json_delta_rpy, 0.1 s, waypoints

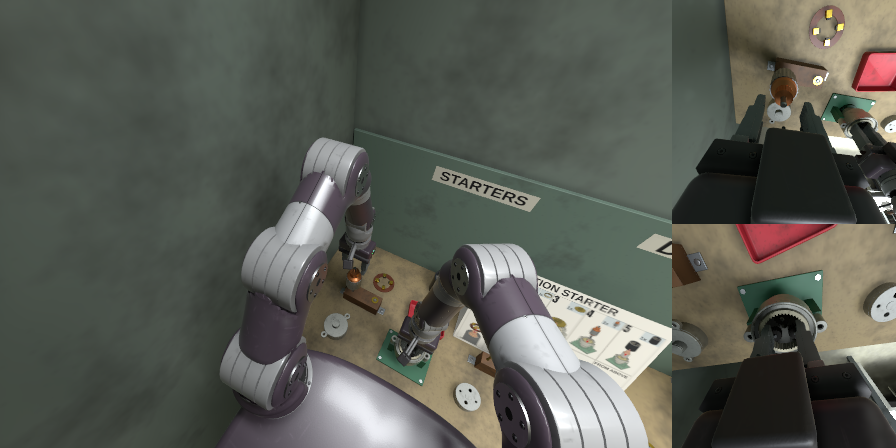R 336 -30 99, 1 0 -100, -1 -100 0, 33. L 441 208 206, -1 0 -100, -2 -100 0, 51. Base. Camera 10 39 930, 57 32 -75, 48 -88 0

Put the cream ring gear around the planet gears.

{"right": {"position": {"x": -0.3, "y": 0.0, "z": -4.4}, "rotation": {"roll": 0.2, "pitch": -0.1, "yaw": 0.0}, "grip": 0.77}, "left": {"position": {"x": 0.7, "y": -0.5, "z": -28.5}, "rotation": {"roll": 0.0, "pitch": 0.0, "yaw": -1.3}}, "base": {"forward": -0.7, "left": -0.1, "turn_left": 0.0}}
